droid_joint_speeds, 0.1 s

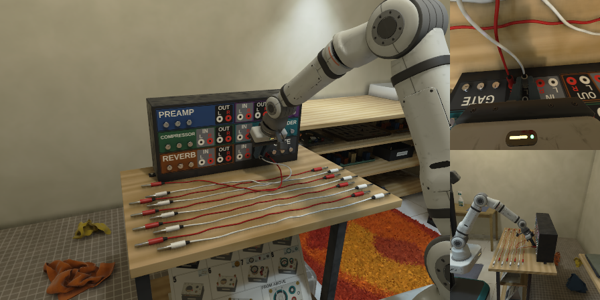R joints -11 23 103 -9 22 13, 699 110 60, 52 5 -85, -9 100 0, 12. Torso joints 300. Base. Camera -156 487 422, 90 -27 -35, -29 -96 -1

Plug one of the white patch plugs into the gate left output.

[-0.05, -0.15, 0.18, -0.33, -0.01, 0.34, 0.80, 0.000, 0.000, 0.000, 0.00]
